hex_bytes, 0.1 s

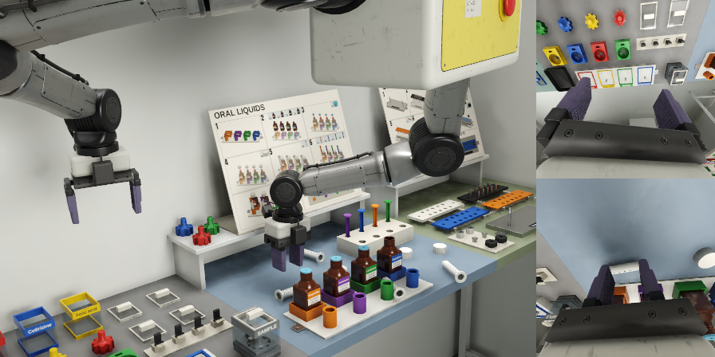R 15 566 1259, -4 100 -3, 79 6 61, 39. L -299 327 985, 0 100 0, 93 0 37, 94. Base. Camera 1486, -1 28 96, 100 5 0

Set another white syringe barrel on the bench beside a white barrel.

86C9187EA7E68007FF8CD800800800800800800000800800800
